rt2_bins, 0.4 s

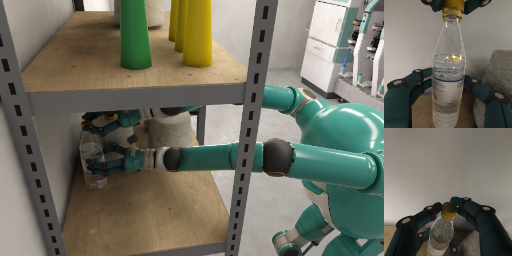R 865 -29 219, 96 -11 -24, -3 -96 28, 20, tips 0 -19 145, 12 13 144, -12 23 147. L 862 -34 100, 98 -21 0, -21 -98 2, 51, tips 0 34 145, 12 -34 146, -12 -34 147. Camera 745 740 615, -19 -85 -48, -98 20 3

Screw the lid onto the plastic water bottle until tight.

0 127 128 128 128 127 135 206 128 124 128 128 128 127 128 138 130 128 128 128 128 128 128 181 128 128 128 128 128 128 128 128 128
